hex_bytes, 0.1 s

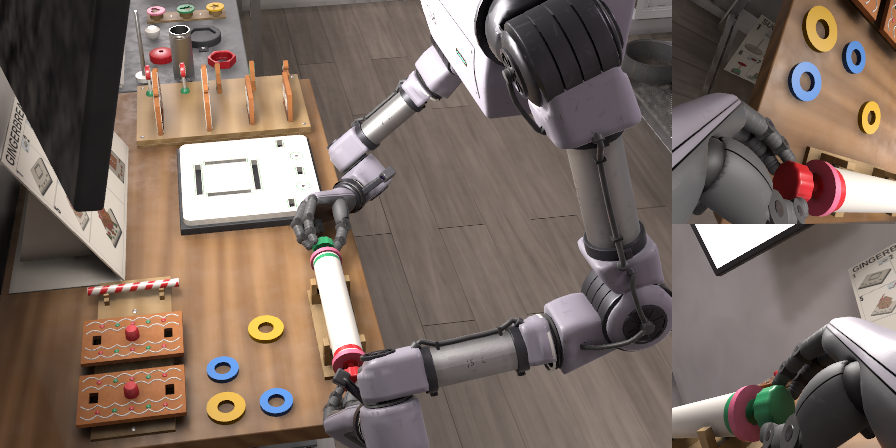R -20 1011 1256, 0 28 -96, -85 -50 -14, 30, tips 15 24 124, 22 70 125, 5 69 125, -12 43 56, -28 40 51. L 27 1011 936, 13 20 97, 57 -82 9, 31, tips 15 -25 124, 23 -71 125, 5 -70 125, -12 -43 56, -28 -40 50. Base. Camera 1926, 0 61 79, 100 0 0

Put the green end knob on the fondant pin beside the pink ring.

80A7FF81B80D81881BD5E800800800800800800800800800800800800800800800807801819800800800D6F800800800800800800800800800800800800800800800800800800
